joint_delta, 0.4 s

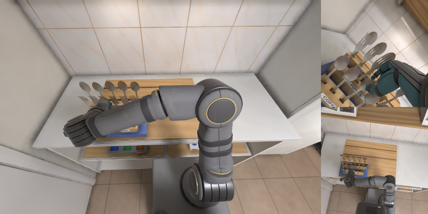R joints -1 28 87 109 97 -83 -72, 315 359 165, 29 1 -96, 96 4 29, 8, tips 13 25 104, 13 54 106, 5 36 62. Torso joints 452. Base. Head -2 53. Camera 13 157 596, 60 -2 -80, -3 -100 0

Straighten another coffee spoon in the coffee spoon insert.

R498499501504500499506493t500505500i501493500m500500500
